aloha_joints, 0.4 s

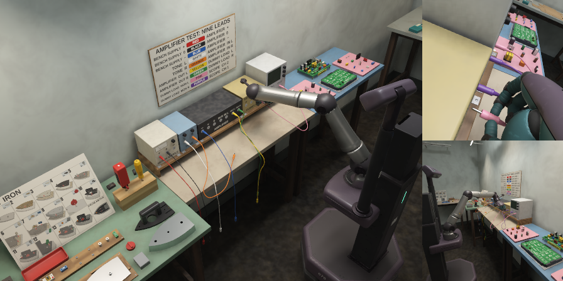R joints -20 38 -2 57 -46 88 120, 665 47 899, 30 -13 -94, -5 -99 12, 0, tips 19 36 106, 19 56 108, 7 45 63, -10 43 56, -22 42 51. Torso joints 416. Base. Camera -496 1310 2113, 60 -46 -65, -65 -76 -6
[-0.353, 0.659, -0.033, 1.001, -0.804, 1.531, 2.089, 0.00, 0.019, 0.036, 0.106, 0.019, 0.056, 0.108, 0.007, 0.045, 0.063, -0.010, 0.043, 0.056, -0.022, 0.042, 0.051, 0.416, 0.000, 0.000, 0.000]

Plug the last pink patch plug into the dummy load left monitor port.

[-0.350, 0.689, -0.034, 0.943, -0.802, 1.547, 2.067, 0.00, 0.020, 0.044, 0.102, 0.020, 0.048, 0.103, 0.007, 0.044, 0.063, -0.010, 0.044, 0.056, -0.021, 0.041, 0.051, 0.416, 0.000, 0.000, 0.000]
